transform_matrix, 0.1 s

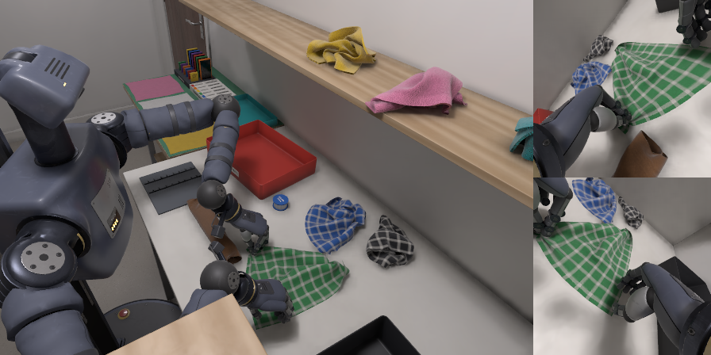R 471 -169 838, 1 0 -100, 95 31 0, 28, tips 14 25 124, 21 68 125, 4 67 125, -13 69 121, -27 71 109. L 449 29 824, 0 0 -100, -100 2 0, 0, tips 13 -42 125, 24 -46 124, 6 -51 127, -10 -43 56, -22 -42 51. Base. Camera 425 -609 1588, 7 78 -62, 100 -8 1
right matrix: -0.306 0.952 0.005 0.471 0.952 0.306 -0.004 -0.169 -0.005 0.004 -1.000 0.838; gripper: 0.028; thumb: 0.014 0.025 0.124; index: 0.021 0.068 0.125; middle: 0.004 0.067 0.125; ring: -0.013 0.069 0.121; little: -0.027 0.071 0.109
left matrix: -0.015 -1.000 -0.005 0.449 -1.000 0.015 0.000 0.029 0.000 0.005 -1.000 0.824; gripper: 0.000; thumb: 0.013 -0.042 0.125; index: 0.024 -0.046 0.124; middle: 0.006 -0.051 0.127; ring: -0.010 -0.043 0.056; little: -0.022 -0.042 0.051
base: 0.000 0.000 0.000

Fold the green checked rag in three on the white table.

right matrix: -0.300 0.954 0.004 0.470 0.954 0.300 -0.002 -0.170 -0.003 0.003 -1.000 0.825; thumb: 0.015 0.025 0.124; middle: 0.004 0.068 0.125; ring: -0.013 0.069 0.122; little: -0.027 0.070 0.109
left matrix: -0.041 -0.999 -0.005 0.450 -0.999 0.041 0.000 0.029 0.000 0.005 -1.000 0.824; thumb: 0.020 -0.082 0.106; index: 0.017 -0.030 0.116; middle: 0.004 -0.032 0.114; ring: -0.011 -0.043 0.056; little: -0.021 -0.042 0.050
